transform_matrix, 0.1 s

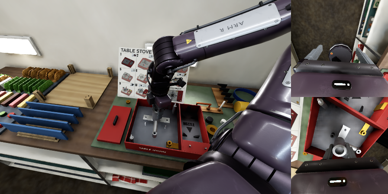R 361 -286 132, 0 0 -100, -97 26 0, 39. L 354 449 162, 0 0 -100, 71 -71 0, 110. Base. Head -36 43. Camera 121 -48 537, 59 -43 -68, -59 -81 0
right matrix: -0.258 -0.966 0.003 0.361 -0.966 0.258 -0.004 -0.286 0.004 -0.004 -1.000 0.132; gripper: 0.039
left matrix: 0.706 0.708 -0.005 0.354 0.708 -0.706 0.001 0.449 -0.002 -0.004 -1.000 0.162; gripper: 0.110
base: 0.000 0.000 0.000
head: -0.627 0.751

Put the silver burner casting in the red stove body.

right matrix: -0.259 -0.966 0.004 0.362 -0.966 0.259 0.004 -0.281 -0.005 -0.003 -1.000 0.114; gripper: 0.000
base: 0.000 0.000 -0.001
